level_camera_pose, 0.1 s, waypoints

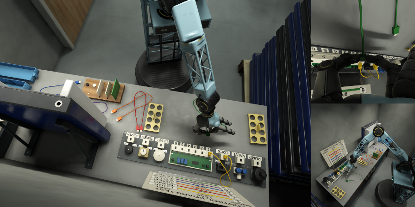R 266 1051 234, 18 93 -33, 98 -16 10, 13, tips 0 -21 157, 30 126 156, 0 16 159, -30 126 155. Base. Camera 1140, -3 93 37, 100 3 0
R566763308518593467598484510013t500500500i500500500m500500500r500500500 B500500500

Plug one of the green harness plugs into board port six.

R555755307513597478594481472001t500518489m500472482
